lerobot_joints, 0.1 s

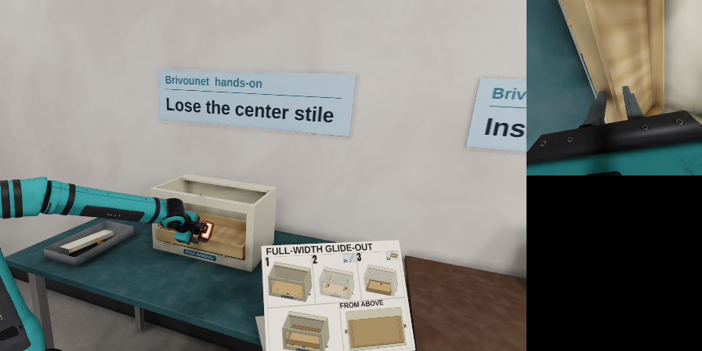R joints 42 -16 125 39 36 34, 525 -300 110, 70 -12 -70, 69 -13 71, 30. Base. Camera -608 -729 687, 96 15 -26, 17 -99 4
{"j1.pos": 41.5, "j2.pos": -16.3, "j3.pos": 125.4, "j4.pos": 39.1, "j5.pos": 36.4, "j6.pos": 34.4, "grip.pos": 27, "forward.pos": 0.0, "left.pos": 0.0, "turn_left.pos": 0.0}

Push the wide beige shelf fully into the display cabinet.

{"j1.pos": 39.2, "j2.pos": -13.4, "j3.pos": 123.2, "j4.pos": 38.6, "j5.pos": 34.3, "j6.pos": 36.1, "grip.pos": 27, "forward.pos": 0.0, "left.pos": 0.2, "turn_left.pos": 0.0}
